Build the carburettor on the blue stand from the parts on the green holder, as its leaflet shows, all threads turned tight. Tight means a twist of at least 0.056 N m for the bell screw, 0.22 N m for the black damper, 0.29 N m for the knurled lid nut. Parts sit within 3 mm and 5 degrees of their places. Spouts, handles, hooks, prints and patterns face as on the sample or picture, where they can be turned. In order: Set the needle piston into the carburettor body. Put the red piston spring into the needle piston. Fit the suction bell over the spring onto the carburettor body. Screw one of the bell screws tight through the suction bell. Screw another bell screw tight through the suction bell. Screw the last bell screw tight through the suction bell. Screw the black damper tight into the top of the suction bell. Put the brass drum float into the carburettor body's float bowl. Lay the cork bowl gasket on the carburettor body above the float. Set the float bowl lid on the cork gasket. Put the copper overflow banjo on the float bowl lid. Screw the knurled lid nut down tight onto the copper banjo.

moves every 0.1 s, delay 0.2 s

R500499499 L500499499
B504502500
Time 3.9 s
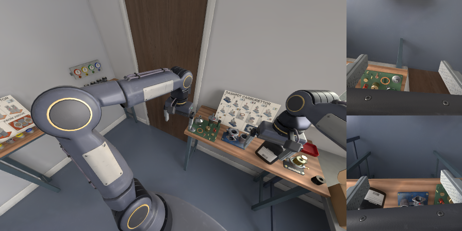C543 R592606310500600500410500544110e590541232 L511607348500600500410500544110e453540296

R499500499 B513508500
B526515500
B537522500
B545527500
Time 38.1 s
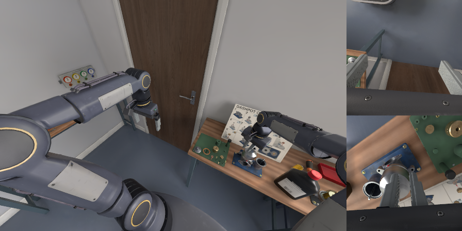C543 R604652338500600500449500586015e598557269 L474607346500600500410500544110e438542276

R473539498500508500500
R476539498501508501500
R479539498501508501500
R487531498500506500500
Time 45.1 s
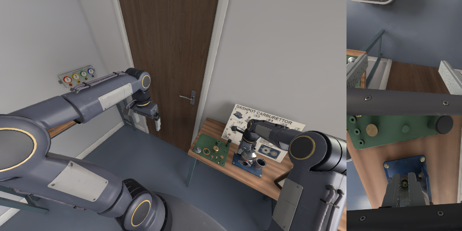C543 R608668346500600501553499585011e592564283 L474607346500600500410500544110e438542276

hold
R497498498
R496497496
R500497494
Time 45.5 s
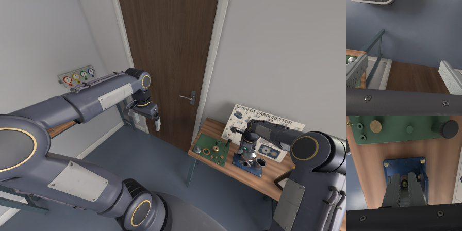C543 R608668346500600500551500586011e591564283 L474607346500600500410500544110e438542276

R505498492
R508498497
R506498503e506507504
R499499508
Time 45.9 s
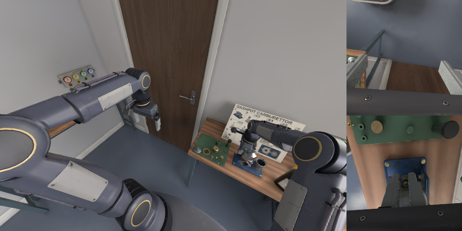C543 R609668344500600501550499586011e592564282 L474607345500600500410500544110e438542276

R493500506
R491500501
R493500494
R500500489
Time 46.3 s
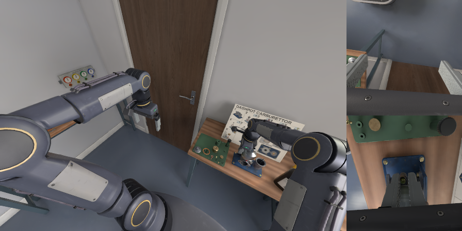C543 R608667347500600500551500586011e592565284 L474607346500600500410500544110e438542277

R507499490
R510499496
R507499504
R499499509
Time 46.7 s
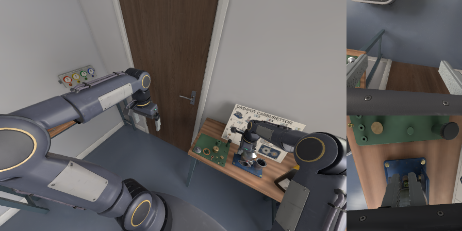C543 R609668344500600501550499586011e593564281 L474607345500600500410500544110e438542276

R493500508
R491500501
R493500493
R500500488
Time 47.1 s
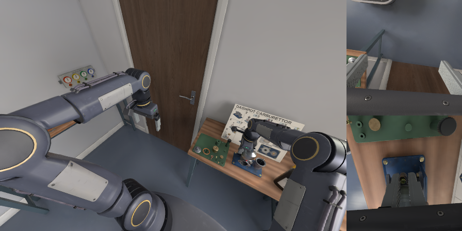C543 R608667347500600499551501586011e592565284 L474607346500600500410500544110e438542277

R506499490
R509499496
R508499505
R501499510
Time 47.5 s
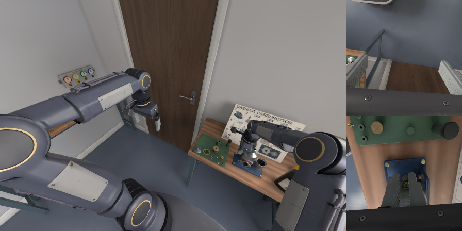C543 R609668344500600501550499586012e593564281 L474607345500600500410500544110e438542276

R493500508
R491499501
R492499493
R500500488
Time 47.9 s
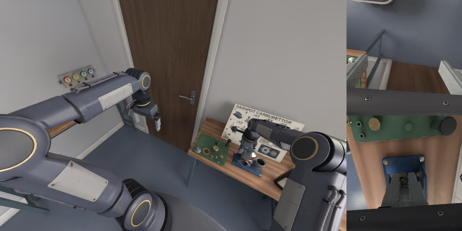C543 R608668347500600499551501586011e592565284 L474607346500600500410500544110e438542277

R506499490
R509499496
R508499505
R500499510
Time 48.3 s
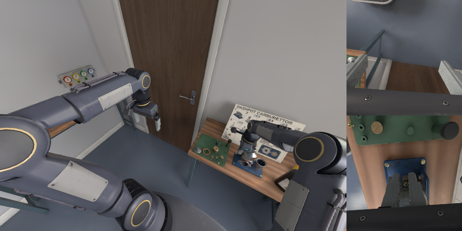C543 R609668344500600501550499586012e593564281 L474607345500600500410500544110e438542276

R493500508
R491500501
R493500493
R500499488
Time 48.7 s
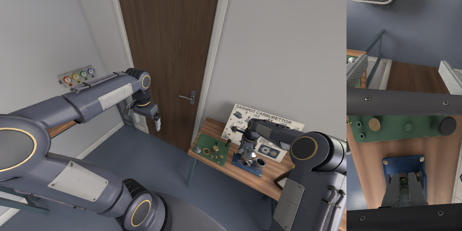C543 R608668347500600499551501586011e592565284 L474607346500600500410500544110e438542277

R506498490
R509498497
R508498505
R500499509
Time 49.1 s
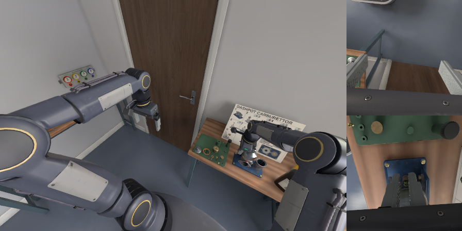C543 R609668344500600501550499586011e592564281 L474607345500600500410500544110e438542276

R494500508500499500500
R494500504501492500500
R497500498502487500500
R500500496502490500500
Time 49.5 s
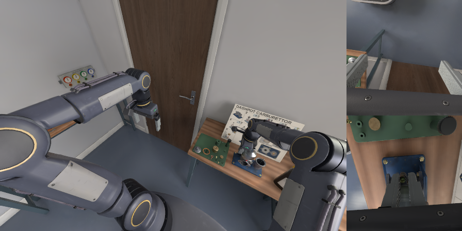C543 R609667347500600499549501587012e592565284 L474607346500600500410500544110e438542277

R500500496
hold
hold
R497499497500508500500
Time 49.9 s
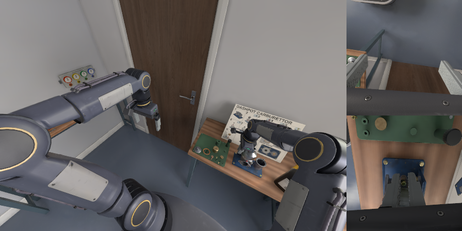C543 R608668345500600500538500592011e593564282 L474607346500600500410500544110e438542276

R495499495500514500500
R499499493500511500500
R504499492499504500500
R508499497
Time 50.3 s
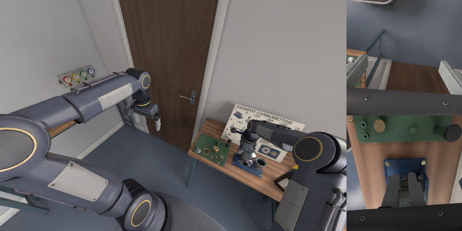C543 R608668345500600502549499587012e591563282 L474607345500600500410500544110e438542276

R508499505
R500499509
R493500508
R490500501
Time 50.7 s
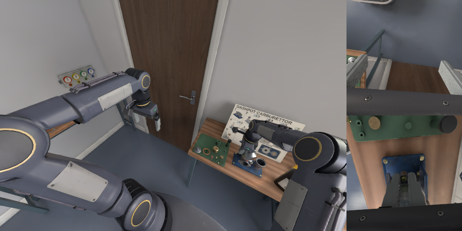C543 R610667346500600500551500586012e592565284 L474607346500600500410500544110e438542277

R492500493e501494493
R500500488
R506499490
R509499496
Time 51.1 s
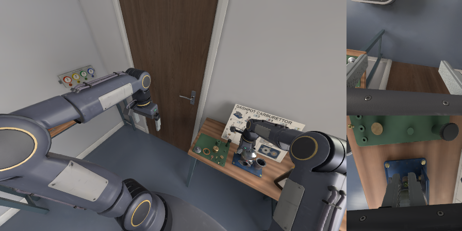C543 R607668345501600501551499586012e592563282 L474607346500600500410500544110e438542276

R508499505
R501499510
R494500508500499500500
R494500504501492500500
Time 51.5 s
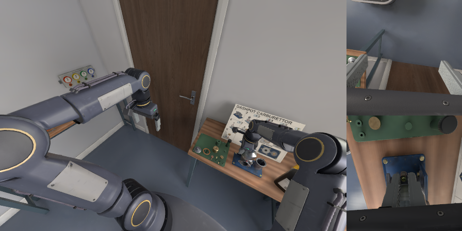C543 R610667346500600499551500586012e593565284 L474607346500600500410500544110e438542277

R497499498502487500500
R498499496502490500500
R499499497
hold
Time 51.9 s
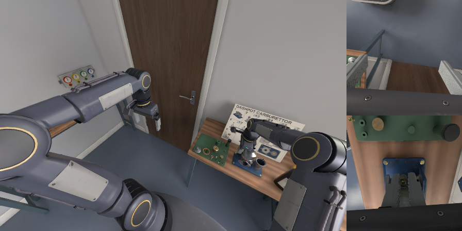C543 R608667346500600500540500592011e593565282 L474607346500600500410500544110e438542276

hold
hold
hold
R500499499500500500495
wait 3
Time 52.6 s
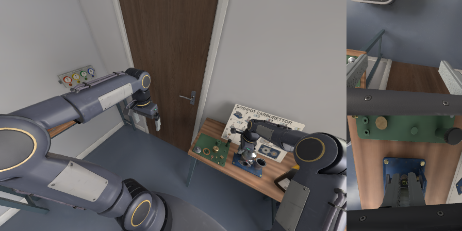C543 R608667346500600500538500592011e593564282 L474607346500600500410500544110e438542276

hold
hold
R500500499500500500497
hold
R500500499500504500505
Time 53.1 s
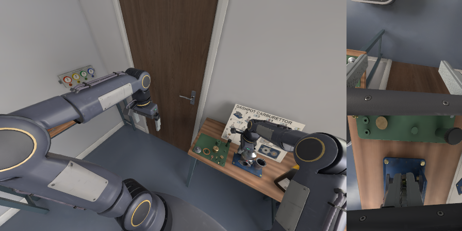C543 R608667346500600500538500592006e593564282 L474607346500600500410500544110e438542276

R500500500500512500500
R500500500500518500500
R501500500500520500500
R500500500500515500500
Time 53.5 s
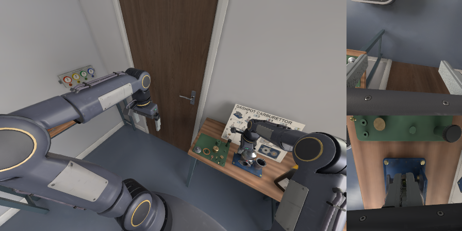C543 R608667346500600500549500587006e592564283 L474607346500600500410500544110e438542276

R500500499501507500500
hold
hold
hold
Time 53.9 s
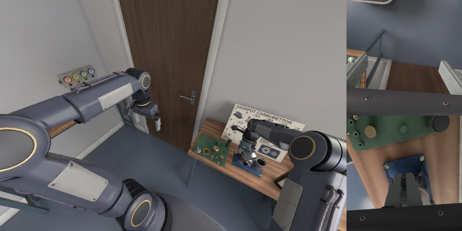C543 R609667346500600501564499577006e591564283 L474607346500600500410500544110e438542276

hold
R500500499500504500490
R500500499500508500500
R500500499500509500500
R500500499500509500500
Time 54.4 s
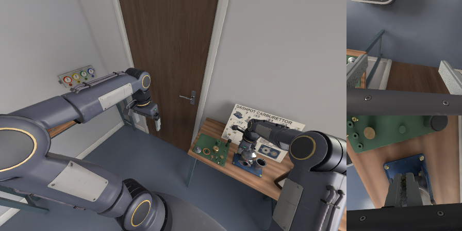C543 R609667346500600501568499574006e590564284 L474607346500600500410500544110e438542276

hold
hold
hold
hold
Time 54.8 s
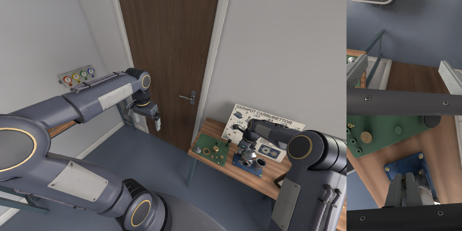C543 R609667346500600501573499568006e590564284 L474607346500600500410500544110e438542276

R500500499500501500510
R500500499500501500507
hold
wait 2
R500499499500500500500
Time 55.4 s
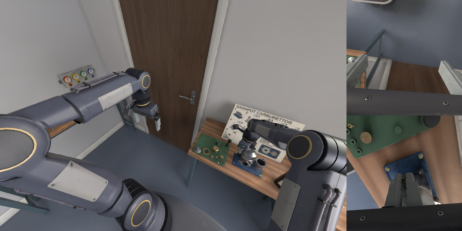C543 R609667346500600501574499568011e590564284 L474607346500600500410500544110e438542276

hold
hold
R500495499
R500492499500498500500
R496492498500492500500
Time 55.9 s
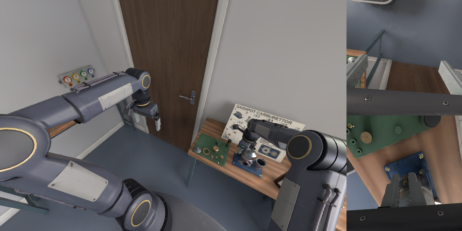C543 R609667346500600500574499568013e589564284 L474607346500600500410500544110e438542276

R492493496500485500500
R489495495500482500500
R488499495500481500500
R487502495500481500500
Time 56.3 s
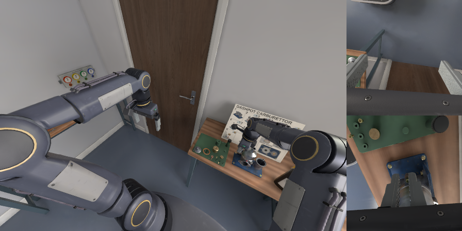C543 R606664345501600500560499580013e589562282 L474607346500600500410500544110e438542276

R488503494500481500500
R488504494500481500500
R488505494500482500500
R488504495500482500500
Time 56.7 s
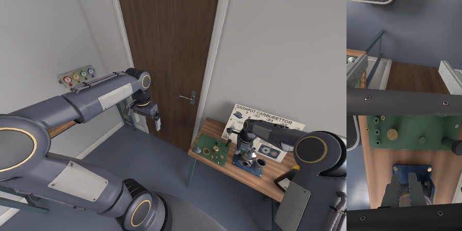C543 R600666343501600500533499594013e589561280 L474607346500600500410500544110e438542276

R488504495500481500500
R488505495500482501500e506502499
R489505494500482500500
R489505494500482500500
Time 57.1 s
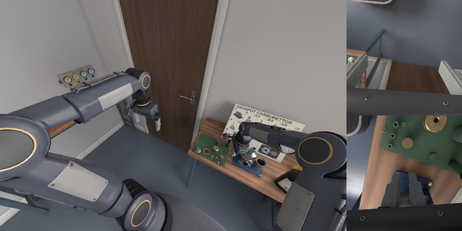C543 R595668341500600500506500600013e591560280 L474607346500600500410500544110e438542276

R488505495500481500500
R489506495500481500500
R488506495500482500500
R489506495500482500500
